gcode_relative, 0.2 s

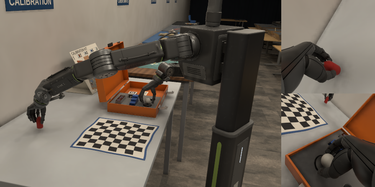R 365 54 867, -13 13 -98, 63 77 2, 41, tips 12 13 105, 18 66 105, 3 66 105, -10 65 102, -23 65 92. L 546 587 850, 0 0 -100, -100 -1 0, 21, tips 12 -24 104, 18 -57 105, 3 -58 105, -10 -52 102, -23 -54 91. Base. Camera -587 1124 1402, 65 -69 -32, -72 -69 4

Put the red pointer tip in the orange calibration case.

T1 G91 G1 X2.7 Y-3.2 Z24.5 A-0.2 B-0.4 C-1.0 S42.1
T1 M100 (thumb) -0.1 -2.3 0.0
T1 M100 (index) 0.0 2.9 0.1
T1 M100 (middle) 0.0 1.2 0.0
T1 M100 (ring) 0.0 2.0 0.0
T1 M100 (little) 0.0 1.9 0.0
T2 G91 G1 X-1.6 Y-6.2 Z42.7 A0.0 B0.1 C-0.5 S6.1
